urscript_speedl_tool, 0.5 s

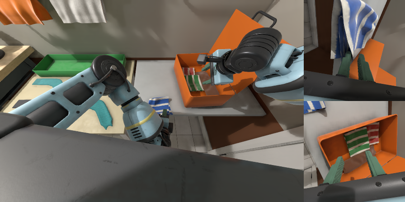R 236 315 335, -1 86 52, -5 -52 85, 50. L 68 488 237, 20 38 90, -1 -92 40, 17. Base. Head 9 57. Camera 1301, 0 84 54, 100 0 0

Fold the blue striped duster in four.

speedl(in_tool([0.000, 0.000, 0.000, 0.00, 0.00, 0.00]), a=5) # right
rq_move(139) # right
speedl(in_tool([-0.001, -0.010, 0.006, -0.01, 0.00, -0.01]), a=5) # left
rq_move(232) # left
set_base([0.000, 0.000, 0.000])
set_head([0.00, 0.00])
